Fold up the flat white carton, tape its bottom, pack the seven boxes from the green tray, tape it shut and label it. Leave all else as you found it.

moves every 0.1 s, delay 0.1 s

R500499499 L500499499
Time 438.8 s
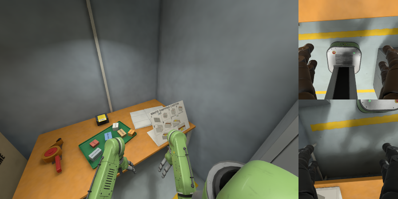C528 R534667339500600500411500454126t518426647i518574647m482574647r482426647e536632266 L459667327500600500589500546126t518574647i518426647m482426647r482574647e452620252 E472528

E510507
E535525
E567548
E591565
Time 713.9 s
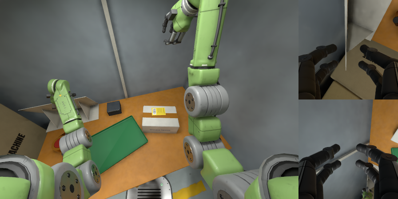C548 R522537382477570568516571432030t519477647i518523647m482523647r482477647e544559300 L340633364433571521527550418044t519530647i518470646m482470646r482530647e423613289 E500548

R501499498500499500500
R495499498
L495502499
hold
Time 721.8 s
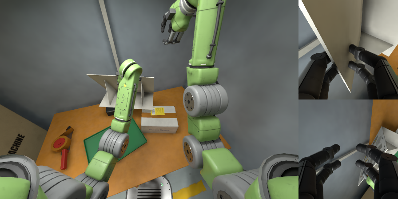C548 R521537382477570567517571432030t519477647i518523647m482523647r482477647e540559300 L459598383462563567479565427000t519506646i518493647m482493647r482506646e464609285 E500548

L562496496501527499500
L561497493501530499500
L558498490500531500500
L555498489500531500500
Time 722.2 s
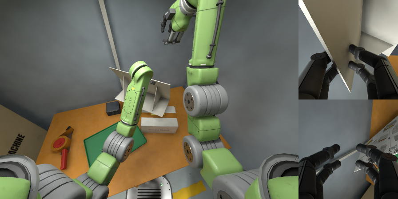C548 R521537382476570567517571432030t519477647i518523647m482523647r482477647e540559300 L486597382490564576454565440000t519507646i518494647m482493646r482506646e468610282 E500548

L550500487500531499500
L547500485501531499500
L545500483501531499500
Re500499501 L543501482500531499500e500502506
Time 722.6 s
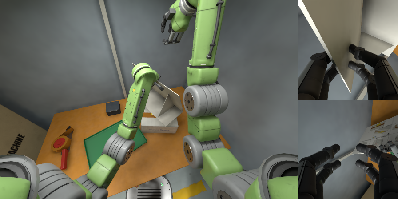C548 R521537382476570567517571432030t519477647i518523647m482523647r482477647e540559300 L509598377523564573432565465000t519506646i518494647m482493646r482506646e468610281 E500548

L541501481500531499500
L540501479500532499500
L539501477500532499500
L538501476500531499500
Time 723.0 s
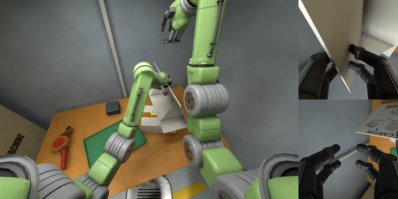C548 R521536382476570567517571432030t519477647i518523647m482523647r482477647e540558300 L527598369552564556424565497000t519507646i518494647m482493646r482506646e469610283 E500548

L537502475500531500500
L537502474500531500500i500528482r500479489
L537502471500531499500
L537502469499531499500
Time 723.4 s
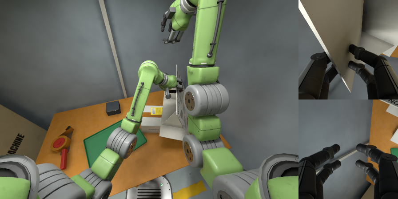C548 R521536382476570567517571432030t519477647i518523647m482523647r482477647e540558300 L544599358571565529429564530000t519507646i518494647m482493646r482506646e472607286 E500548

L536502466499531499500
L536502464500531499500
L536503462500531499500
L536503462499531500500
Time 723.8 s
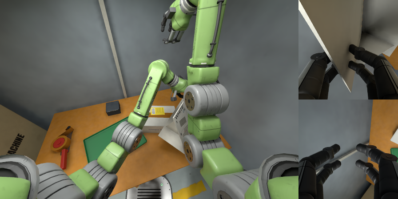C548 R521536382476570567517571432030t519477647i518523647m482523647r482477647e540558300 L560601343576564495449565557000t519507646i518494647m482493646r482507646e478601290 E500548

L534502464499529500500
L531501467500526499500
L525501472500522499500
L518500478500516500500
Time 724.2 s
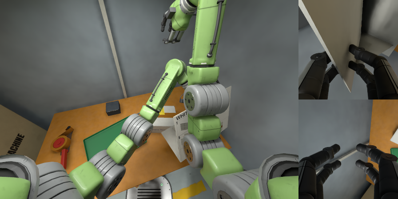C548 R521536382476570567517571432030t519477647i518523647m482523647r482477647e540558300 L574602328568565464477565573000t519507646i518494647m482493646r482507646e488593294 E500548

L509499487499509500500
hold
L498499499500500499500
hold
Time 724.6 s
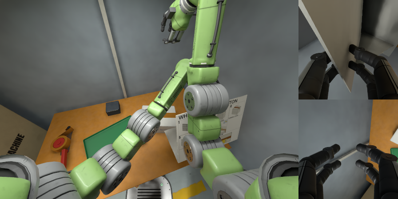C548 R520536382476570567517571432030t519477647i518523647m482523647r482477647e539558300 L579603321561564453488565575000t519507646i518494647m482493646r482507646e493588295 E500548

hold
hold
L499498499499500500500
L499506498t499484492m500527484
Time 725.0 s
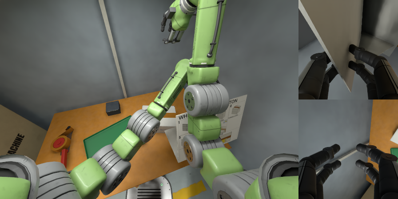C548 R521536382476570567517571432030t519477647i518523647m482523647r482477647e540558300 L579603322561564454488565575000t519507646i518494647m482493646r482507646e494589295 E500548

L499521496
L499535495500501500500
L499542496
L499546498
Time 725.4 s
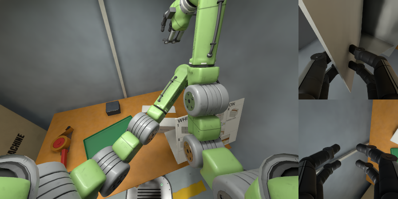C548 R521536382476570567517571432030t519477647i518523647m482523647r482477647e540558300 L579611321561564453489565575000t518507646i518494647m482493647r482507646e493594294 E500548

L498546498
L498545498
L498542499
L498537499
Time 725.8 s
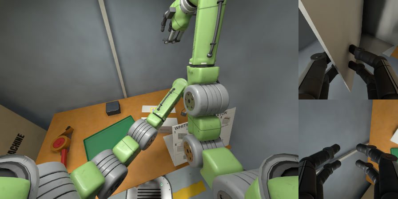C548 R521536382476570567517571432030t519477647i518523647m482523647r482477647e540558300 L579631320561564453489565575000t518507646i518494647m482493647r482507646e491604292 E500548

L498531500
L498523502
L497515505501499500500
L496506505
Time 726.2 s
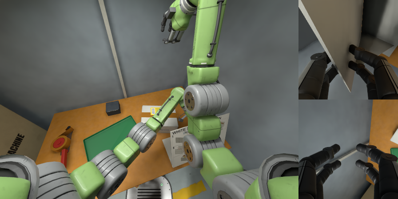C548 R521536382476570567517571432030t519477647i518523647m482523647r482477647e540558300 L579645321561564453489565575000t518507646i518494647m482493647r482507646e491609292 E500548

L497502502
hold
hold
Rt500494500i500505500m500505500r500495500 L499499498505498503500t500492496i500515492m500514493r500489495
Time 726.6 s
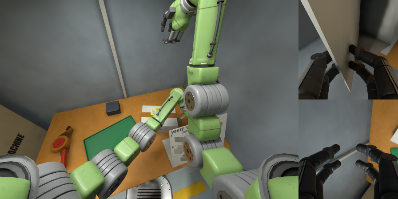C548 R521536382476570567517571432030t519477647i518523647m482523647r482477647e540558300 L579647323561564454488565575000t518507646i518494647m482494646r482507646e491609292 E500548

Rt500489500i500511500m500511500r500490500 L499498498509496505500t500499500i500501500m500501500r500499500
Rt500484500i500515500m500516500r500485500 L499498497511494507500t500501500i500499500m500499500r500501500
Rt500483500i500518500m500518500r500482500 L499499497510494507500t500502500i500499500m500499500r500501500
Rt500482500i500519500m500519500r500481500 L499499498507496504500t500502499i500499499m500498499r500502499
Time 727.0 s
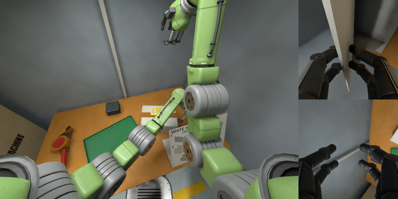C548 R521536382476570567517571432049t519467647i518532647m482532647r482468647e540558300 L579646323559573464481556581000t518508647i518492648m482492647r482508646e490611288 E500548

Rt500485500i500516500m500516500r500484500 L498498499t500502499i500498499m500498499r500502499
L493491502t500508500i500490499m500491499r500509500
L487483506t500513501i500485500m500486500r500514501
L480475508t500517501i500482500m500482501r500518501
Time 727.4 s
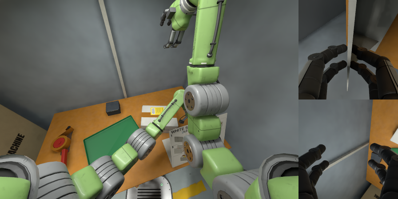C548 R521536383476570567517571432085t519449647i518550647m482550647r482450647e540558300 L578646323557577471476550583004t518510646i518490647m482490646r482510645e490612286 E500548

L476468510t500518500i500482500m500481500r500519500
L473463512t500519500i500482500m500481500r500519500
L471462512t500519500i500481500m500481500r500520500
L471463512t500518500i500481500m500481500r500520500
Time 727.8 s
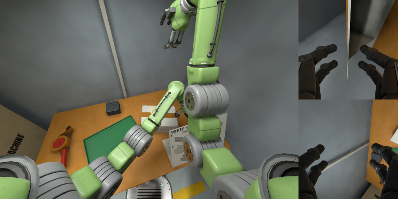C548 R521536382476570567517571432090t519447647i518553647m482553647r482448647e540558300 L569633328558576471476550583049t518533647i518468647m482468647r482532646e486608288 E500548

L473465512t500514500i500485500m500485500r500515500
L478471510
L484478507
L491488503i500498500
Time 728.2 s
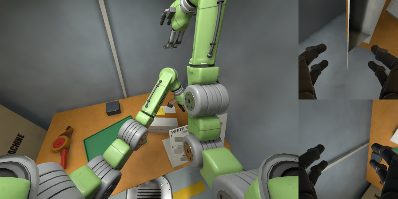C548 R521536382476570567517571432090t519447647i518553647m482553647r482447647e540558300 L558619333558576471476550583087t518552647i518449647m482449647r482552647e482600292 E500548

hold
hold
hold
hold
hold
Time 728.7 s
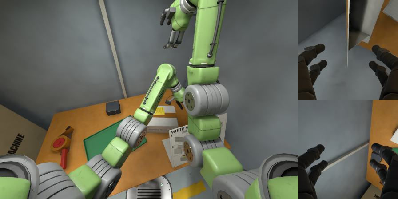C548 R521536382476570567517571432090t519447647i518553647m482553647r482447647e540558300 L556616334557577471476550583090t518553647i518447647m482448647r482553647e481598293 E500548

R498499499 L498499499
R497499499 L497500499
R497499498
L498500498
hold
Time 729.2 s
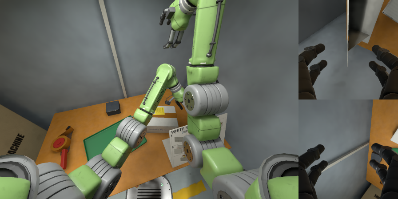C548 R520536382476570567517571432090t519447647i518553647m482553647r482447647e540558300 L556617334557577471476550583090t518553647i518447647m482448647r482553647e481598293 E500548

hold
hold
hold
hold
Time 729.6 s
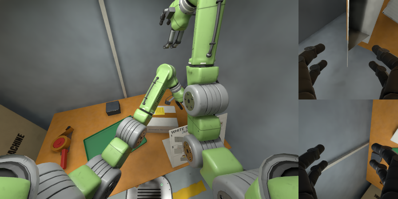C548 R520536382476570567517571432090t519447647i518553647m482553647r482447647e540558300 L556617334557577471476550583090t518553647i518447647m482448647r482553647e481598293 E500548

hold
hold
hold
hold
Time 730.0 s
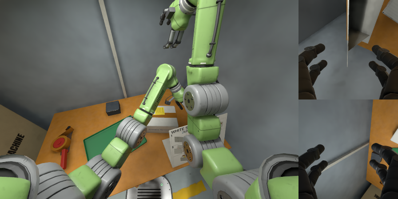C548 R520536382476570567517571432090t519447647i518553647m482553647r482447647e540558300 L556617334557577471476550583090t518553647i518447647m482448647r482553647e481598292 E500548

done
